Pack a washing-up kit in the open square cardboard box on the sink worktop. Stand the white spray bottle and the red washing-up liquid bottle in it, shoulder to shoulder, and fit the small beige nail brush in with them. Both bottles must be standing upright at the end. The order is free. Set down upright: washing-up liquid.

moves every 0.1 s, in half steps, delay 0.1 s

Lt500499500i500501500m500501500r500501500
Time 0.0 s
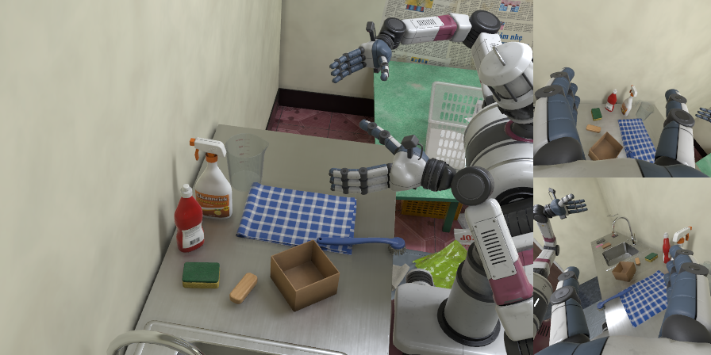C541 R566736622449507414417524551126t500425645i523574647m500574647r477574647e671741697 L543697489412507547545477586126t500576645i523426647m500426647r477426647e624748411

L494508506500498498500t500491500i500509500m500509500r500509500
L484520516498496496500t500488500i500512500m500512500r500512500
L470536532496492494500t500489500i500511500m500511500r500511500
L455552545494488490500t500491500i500511500m500511500r500511500
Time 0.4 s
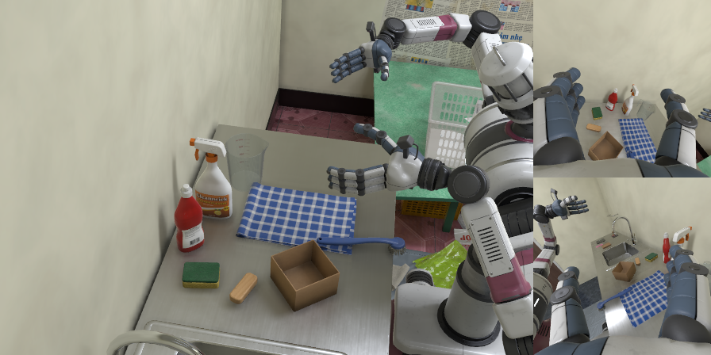C541 R566736622449507414417524551126t500425645i523574647m500574647r477574647e671741697 L540700491411509546543477587113t500567645i523436647m500436647r477436647e623747412

L445562553492486488500t500493500i500511500m500511500r500511500
L439568557492484488500t500494500i500511500m500511500r500511500
L439572559492484488500t500494500i500504500m500504500r500504500
L439572561492484486500t500493499i500504500m500504500r500504500
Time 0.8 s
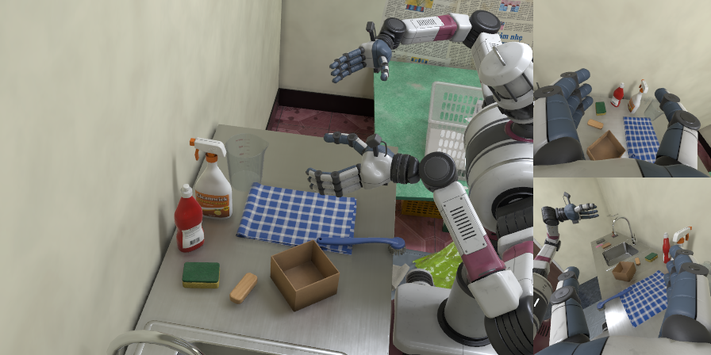C541 R566736622449507414417524551126t500425645i523574647m500574647r477574647e671741697 L529714502408519535531478592093t500559646i523448647m500448647r477448647e615739416

L439572561494484486500t500492499i500503500m500503500r500503500
L439572559494484486500t500500499i500502500m500502500r500502500
L439570559492484486500t500490501i500508500m500508500r500508500
L439570559492484488500t500497500i500501500m500501500r500501500e427468575
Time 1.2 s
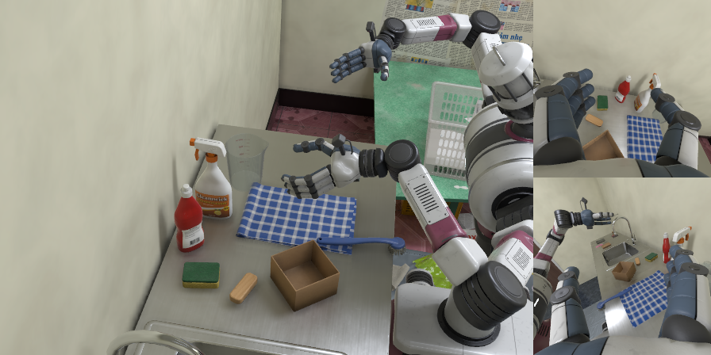C541 R566736622449507414417524551126t500425645i523574647m500574647r477574647e671741697 L516729515408530524518480596085t500553645i523451647m500451647r477451647e601729427

L439572561492484488500t500490500i500504500m500504500r500504500e425480581
L439572561492484486500t500482498i500508499m500508499r500508499
L439572559492484486500t500501500i500498500m500498500r500498500
L439570559492484488500t500505500
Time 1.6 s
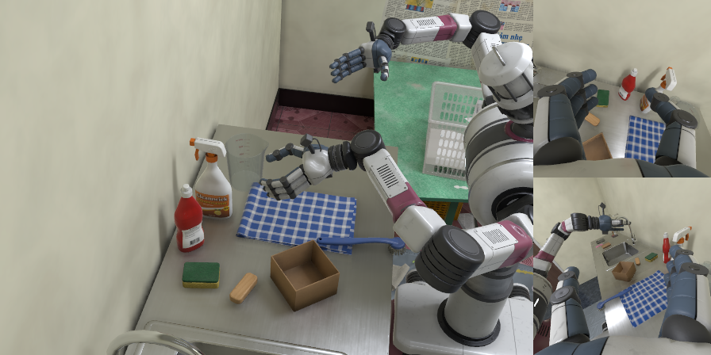C541 R566736622449507414417524551126t500425645i523574647m500574647r477574647e671741697 L503744527409540511505485599066t500541645i523458646m500458646r477458646e586724444

L439570559492484488500
L439570559492484486500
L439570561492484486500
L437570559492484486500
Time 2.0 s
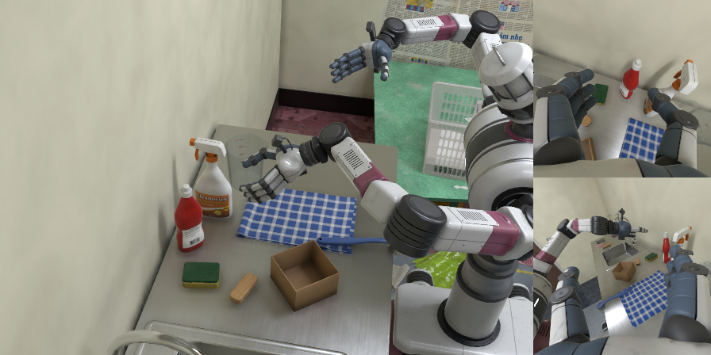C541 R566736622449507414417524551126t500425645i523574647m500574647r477574647e671741697 L490759539413549498492491599078t500548645i523452647m500452647r477452647e573723465

L437572559492484488500e461540612
L437572559494484488500
L437572549494486490500
L436570535496490492500
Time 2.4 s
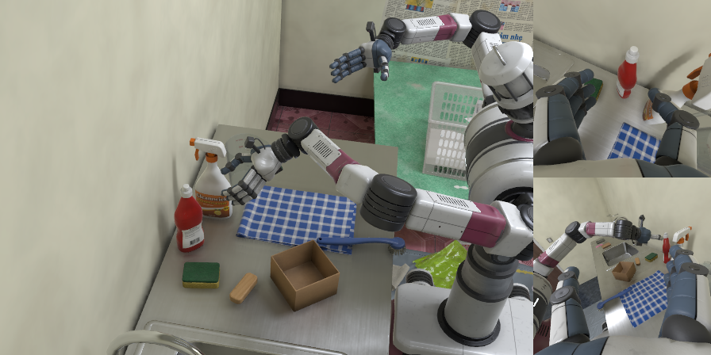C541 R566736622449507414417524551126t500425645i523574647m500574647r477574647e671741697 L477775551419556485480497598079t500549645i523452647m500452647r477452647e565731489

L442560517498494494500
L456546501
L474526494
L488510494
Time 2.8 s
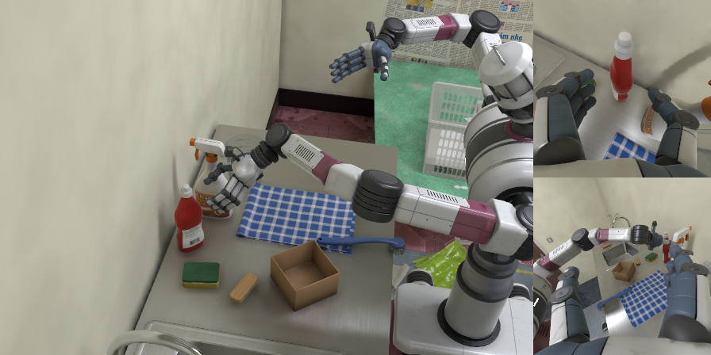C541 R566736622449507414417524551126t500425645i523574647m500574647r477574647e671741697 L467787555422559480475500597079t500549645i523452647m500452647r477452647e563742505

hold
hold
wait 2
L498500500t500498500
L490506498t500494500i500504500m500504500r500504500
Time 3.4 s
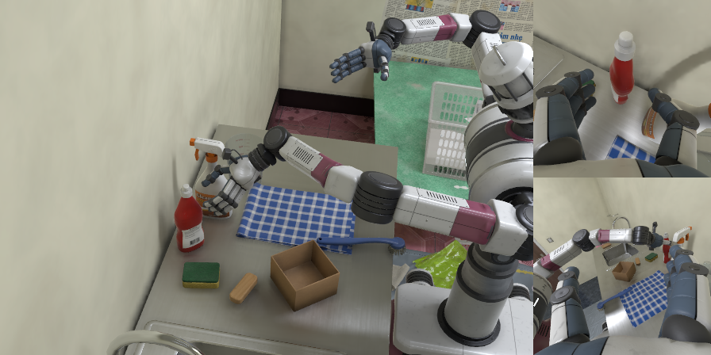C541 R566736622449507414417524551126t500425645i523574647m500574647r477574647e671741697 L466787554422559481476500597079t500549645i523452647m500452647r477452647e563743505

L480516494t500495500
L466526490i500504500m500504500r500504500
L454532487i500504500m500504500r500504500
L456532489i500505500m500505500r500505500
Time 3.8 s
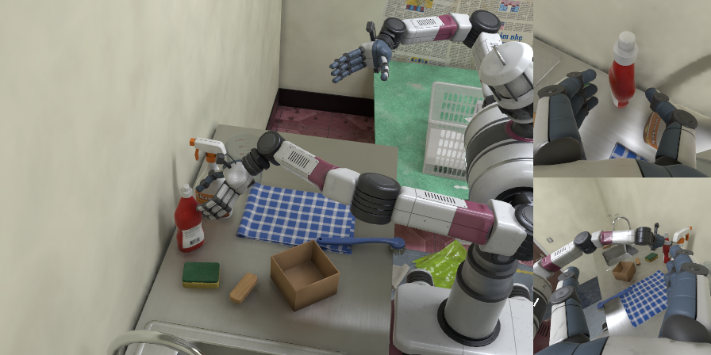C541 R566736622449507414417524551126t500425645i523574647m500574647r477574647e671741697 L460791553422559481476500597071t500544645i523456647m500456647r477456647e563746508

L462528492t500497500
L472522494t500496500i500505500m500505500r500505500
L478516496t500496500i500505500m500505500r500505500
L488508498t500495500i500505500m500505500r500505500
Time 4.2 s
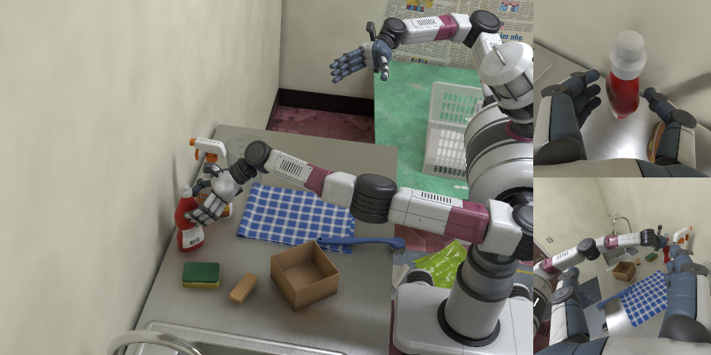C541 R566736622449507414417524551126t500425645i523574647m500574647r477574647e671741697 L453796551422559481476500597063t500542645i523461647m500461647r477461647e564754516

Lt500495500i500505500m500505500r500505500
Lt500495500i500505500m500505500r500505500
Lt500495500i500505500m500505500r500505500
L500500500t500495500i500506500m500506500r500506500
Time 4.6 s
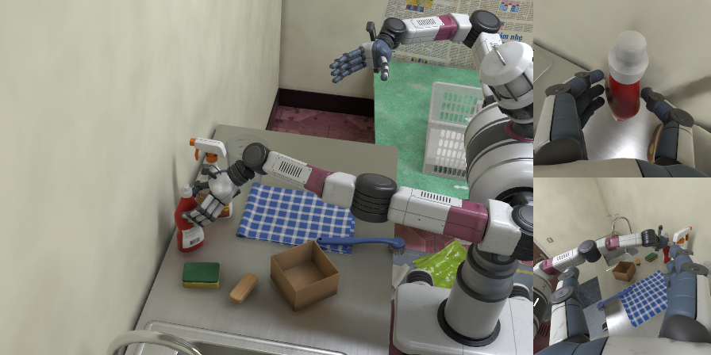C541 R566736622449507414417524551126t500425645i523574647m500574647r477574647e671741697 L452797551422559481476500597053t500537645i523466647m500466647r477466647e565756519

Lt500495500i500506500m500506500r500506500
Lt500495500i500506500m500501500r500506500
Lt500499500i500506500r500506500
Li500506499r500501499
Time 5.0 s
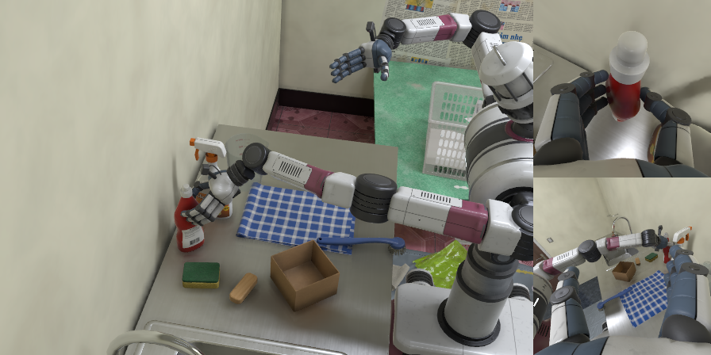C541 R566736622449507414417524551126t500425645i523574647m500574647r477574647e671741697 L452797551422559481476500597047t500534645i523472647m500469647r477472647e564756519

Lt500494499i500503499m500505499r500504499
Lt500482496i500507498m500510498r500509498
Lt500472490i500512496m500515496r500514496
Lt500470489i500514496m500516496r500515496
Li500515495r500517495
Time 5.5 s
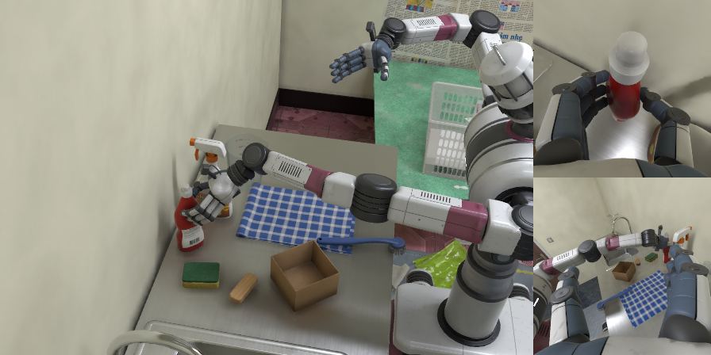C541 R566736622449507414417524551126t500425645i523574647m500574647r477574647e671741697 L452797551422559481476500597043t500531645i523474647m500470647r477473647e565756519

Lm500517495
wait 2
L500496500
L502492498
L506480496
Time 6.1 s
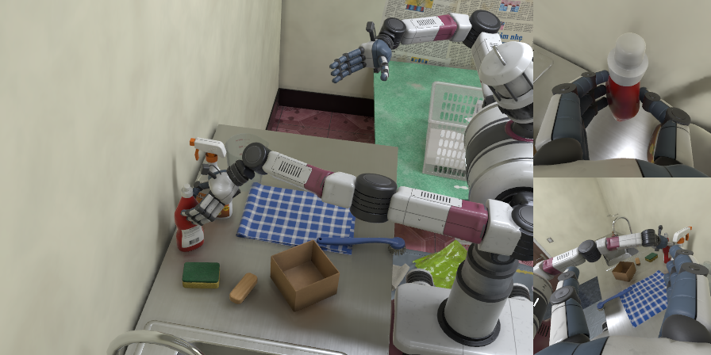C541 R566736622449507414417524551126t500425645i523574647m500574647r477574647e671741697 L452797551422559481476500597042t500531645i523474646m500470647r477473647e565756519

L508464492
L512444488
L518428486
L526414480
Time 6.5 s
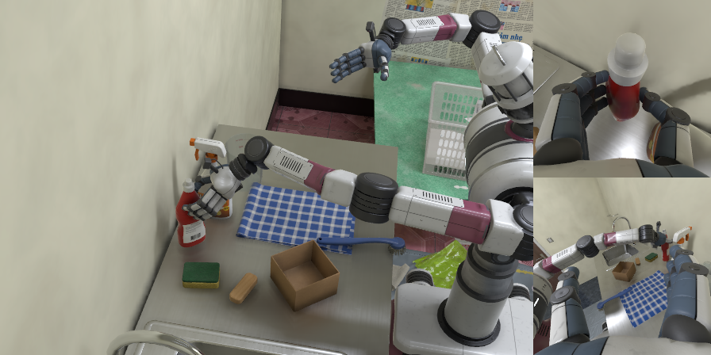C541 R566736622449507414417524551126t500425645i523574647m500574647r477574647e671741697 L454789549421559481476500597042t500531645i523474646m500470647r477473647e563750513

L536408474
L554420465500498500500
L573442457500494500500
L587468451500492500500e511456406
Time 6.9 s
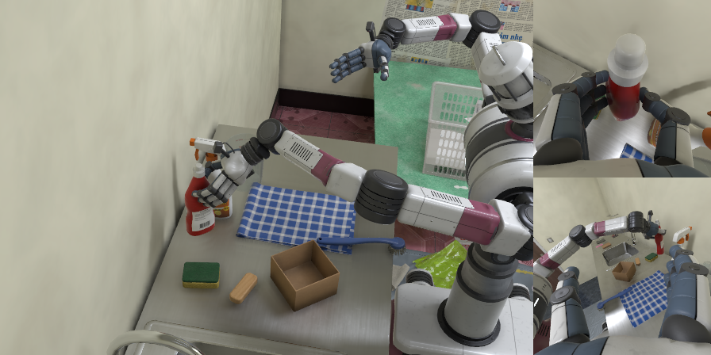C541 R566736622450507414417524551126t500425645i523574647m500574647r477574647e671741697 L463773543421559480475500597042t500531645i523474646m500470647r477473647e564737499

L593486449500490500500
L597498449500490498500
L597500449498490498500
L597498449498490498500
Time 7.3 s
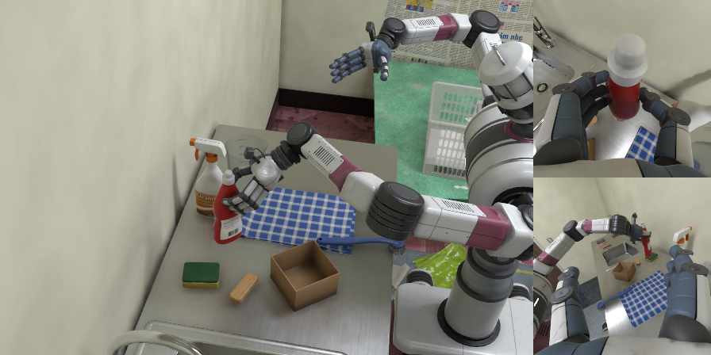C541 R566736622450507414417524550126t500425645i523574647m500574647r477574647e671741697 L482770532423558475469499595042t500531645i523474646m500470647r477473647e567728480

L597498451500488498500
L597500451500488498500
L597500449500490498500e525492444
L597498449500490500500e525496446
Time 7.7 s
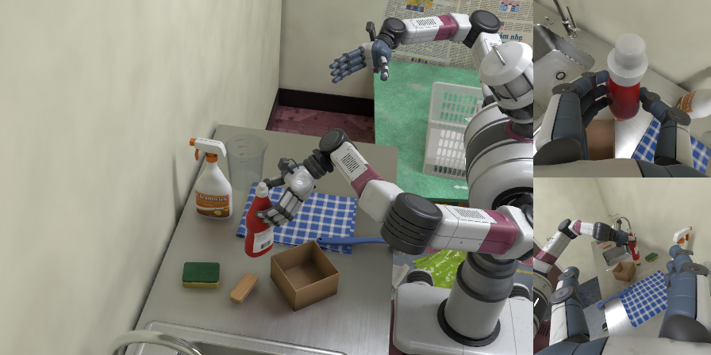C541 R566736622450507414417524550126t500425645i523574647m500574647r477574647e671741697 L503770522425559470462500593042t500531645i523474646m500470647r477473647e572724467

L595498449500488500500
L587498455500490498500
L578500461498490498500e524484470
L556498471e524474482
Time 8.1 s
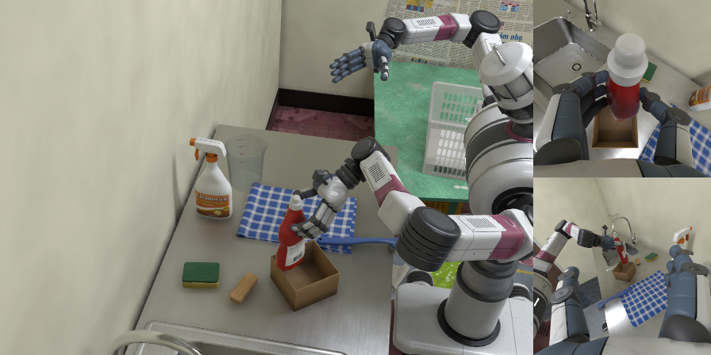C541 R566736622450507414417524551126t500425645i523574647m500574647r477574647e671741697 L521770512427559465457499590042t500531645i523474646m500470647r477473647e578723456

L536498480500494498500e518480490
L522498490e510490494
L514500494
hold
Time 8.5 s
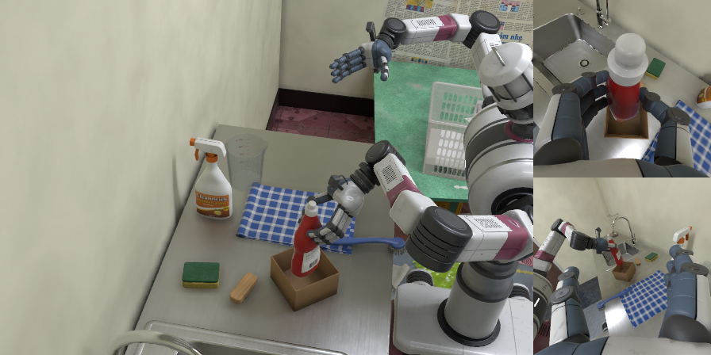C541 R566736622449507414417524551126t500425645i523574647m500574647r477574647e671741697 L529770508428559463454500589042t500531645i523474646m500470647r477473647e582720453

hold
hold
hold
L502500500500504500500
L502502500500512500500
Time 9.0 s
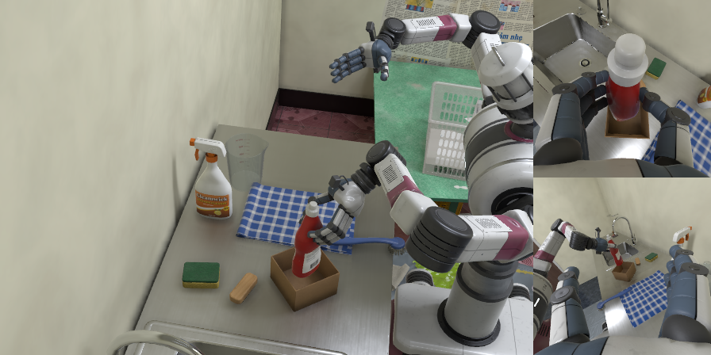C541 R566736622449507414417524551126t500425645i523574647m500574647r477574647e671741697 L529770508428559463454500589042t500531645i523474646m500470647r477473647e582719452

L502504498500520500500
L502504496500526498500
L502506496500528498500
L502510496500528498500
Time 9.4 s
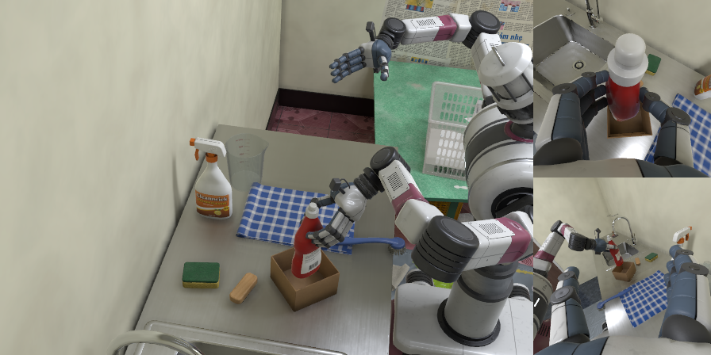C541 R566736622449507414417524551126t500425645i523574647m500574647r477574647e671741697 L529772508425560472466500594042t500531645i523474646m500470647r477473647e585721447

L502528498500524498500
L502546498500516498500
L500566496500508500500
L498574494
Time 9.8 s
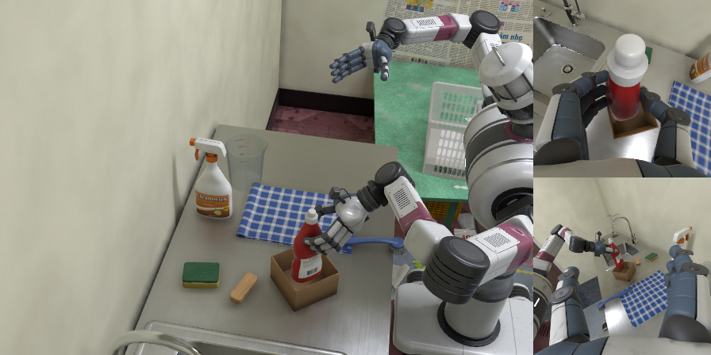C541 R566736622449507414417524551126t500425645i523574647m500574647r477574647e671741697 L529778507422561485482501598042t500531645i523474646m500470647r477473647e588727439

L500572490
L498560488
L500542492
L500526496
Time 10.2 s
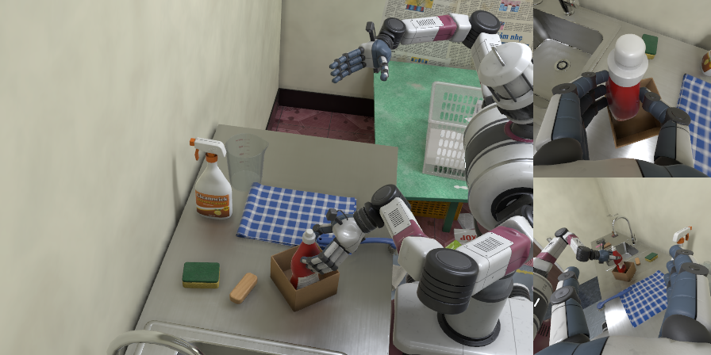C541 R566736622449507414417524551126t500425645i523574647m500574647r477574647e671741697 L528793505422560486483500598042t500531645i523474646m500470647r477473647e585733438

L502510500
L502502500
hold
hold
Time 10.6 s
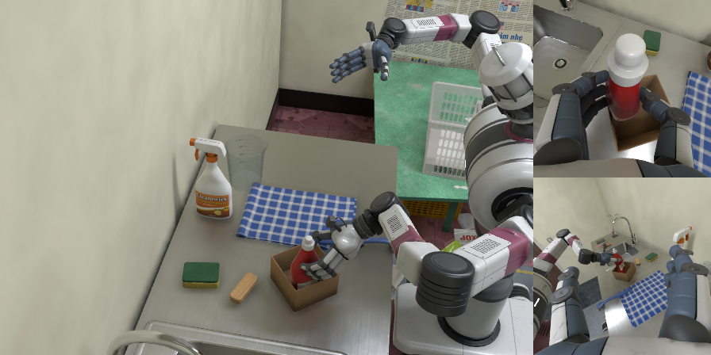C541 R566736622449507414417524551126t500425645i523574647m500574647r477574647e671741697 L528796505422560486483501598042t500531645i523474646m500470647r477473647e585735439

L500498500
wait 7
Lt500474491i500514496m500516496
L500500500t500487497i500507498m500508498r500508498
Lt500501500i500499500m500499500r500499500
Lt500502500i500498500m500498500r500498500
Lt500502500i500497500m500497500r500497500
Lt500503500i500496500m500496500r500496500
Lt500508500i500489500m500492500r500490500
Lt500510500i500489500r500490500
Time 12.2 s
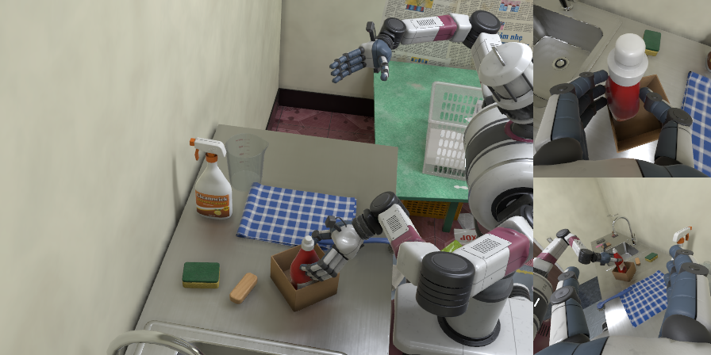C541 R566736622449507414417524551126t500425645i523574647m500574647r477574647e671741697 L528796505422560486483500598049t500534645i523471647m500467647r477470647e585735438

Lt500507500
Lt500503500
hold
hold
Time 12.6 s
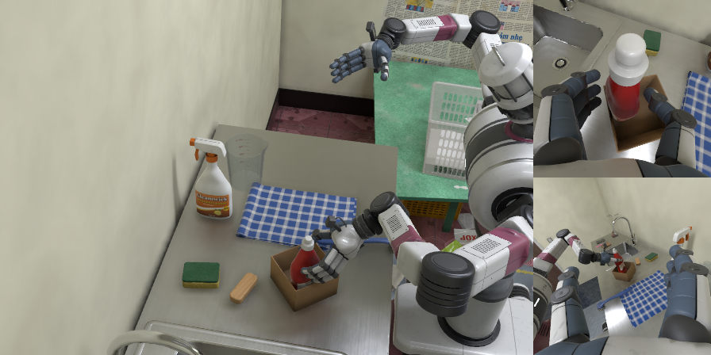C541 R566736622449507414417524551126t500425645i523574647m500574647r477574647e671741697 L528796505422560486483500598063t500541645i523461647m500461647r477460647e585735438

hold
L510492502
L524482504
L540460512500502500500
L548434523
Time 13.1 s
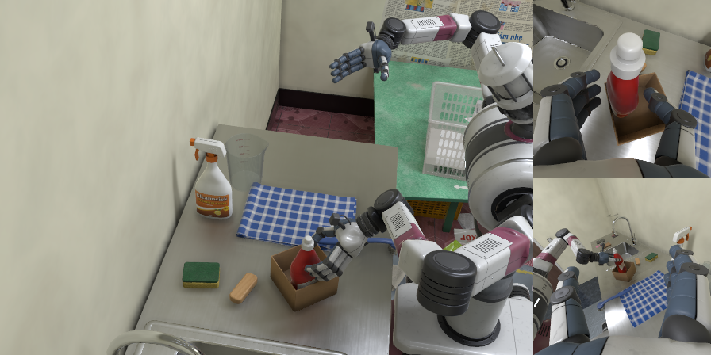C541 R566736622449507414417524551126t500425645i523574647m500574647r477574647e671741697 L532794505422560486483500599063t500541645i523460647m500461647r477460647e585734438

L538414532498504498500
L514404540498504498500
L487400546500506498500
L469402550500508496500e502458528
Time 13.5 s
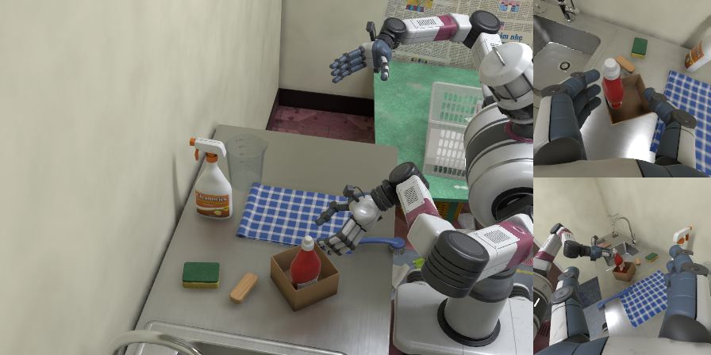C541 R566736622449507414417524551126t500425645i523574647m500574647r477574647e671741697 L537775513422561488486501599063t500541645i523460647m500460647r477460647e587724441

L459406554500508496500e496462536
L451414559500508498500
L445428569500510498500
L437446577502512498500
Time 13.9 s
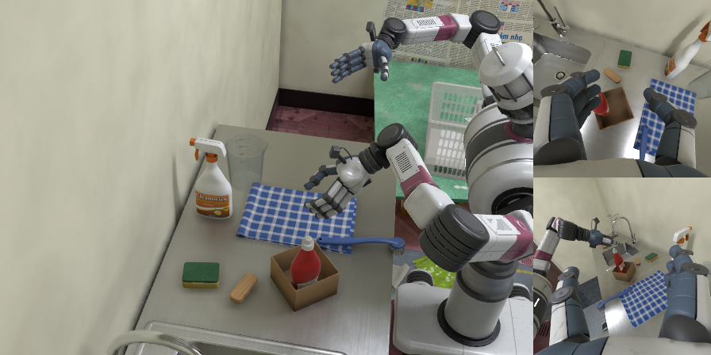C541 R566736622449507414417524551126t500425645i523574647m500574647r477574647e671741697 L528757525423563492492502600063t500541645i523460647m500460647r477460647e587715449

L431468583502514498500
L429484587502514498500
L427494589500514498500
L427496589500514500500
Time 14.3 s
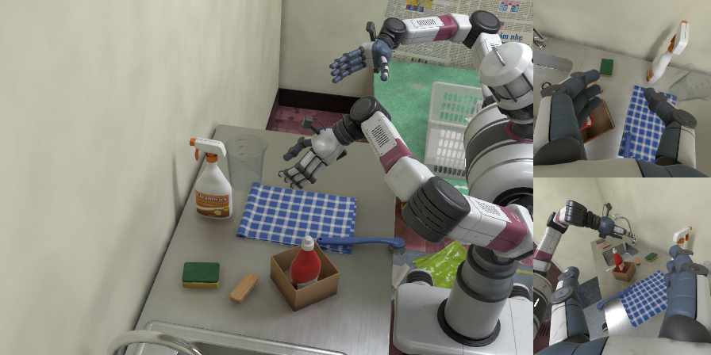C541 R566736622449507414417524551126t500425645i523574647m500574647r477574647e671741697 L514750542424565500501501600063t500541645i523460647m500460647r477460647e581711464

L427498589502514500500
L427498589502514498500
L427496589500514498500
L427496589500514498500
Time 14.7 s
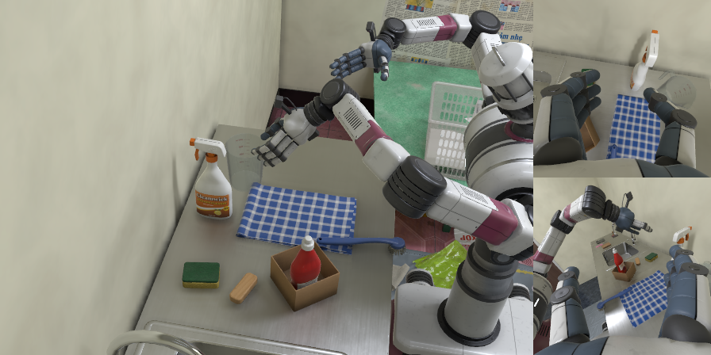C541 R566736622449507414417524551126t500425645i523574647m500574647r477574647e671741697 L499749561426567507510501599063t500541645i523460647m500460647r477460647e574713482

L425508581502514500500
L423526569502512500500
L433538547
L452538525
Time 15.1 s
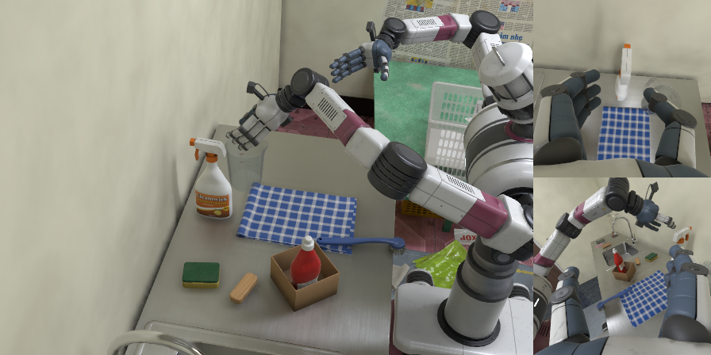C541 R566736622449507414417524551126t500425645i523574647m500574647r477574647e671741697 L484752577429569514519500598063t500541645i523460647m500460647r477460647e570720502

L472528510
hold
hold
hold
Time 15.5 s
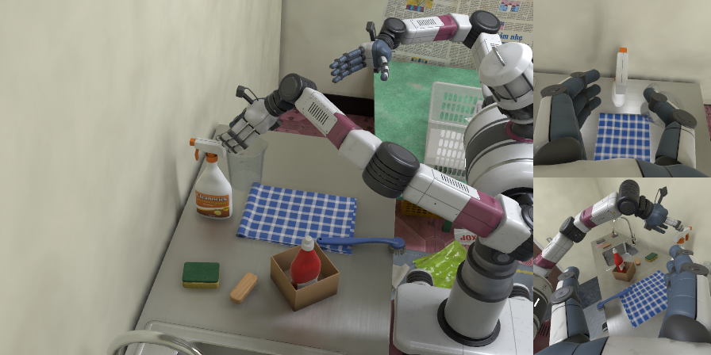C541 R566736622449507414417524551126t500425645i523574647m500574647r477574647e671741697 L479756580428568514519500598063t500541645i523460647m500460647r477460647e569725509

L498504500t500499500i500501500m500501500r500501500
L490510502t500495500i500505500m500505500r500505500
L480520504
L468530506t500495500i500505500m500505500r500505500
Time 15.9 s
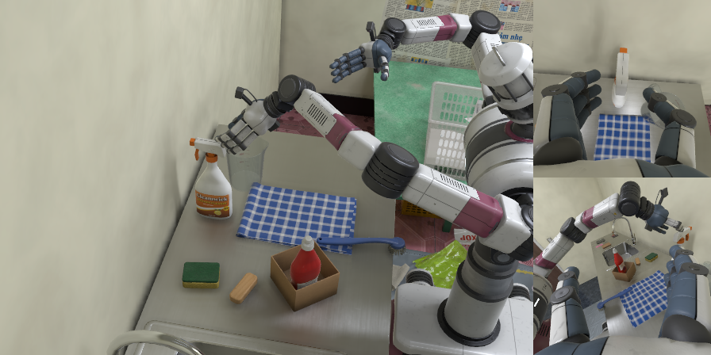C541 R566736622449507414417524551126t500425645i523574647m500574647r477574647e671741697 L477758580428568514519500598059t500540645i523463647m500463647r477462647e568726509

L458538507t500495500i500505500m500505500r500505500
L460538508t500495500i500505500m500505500r500505500
L466532508t500495500i500505500m500505500r500505500
L474524506t500495500i500505500m500505500r500506500
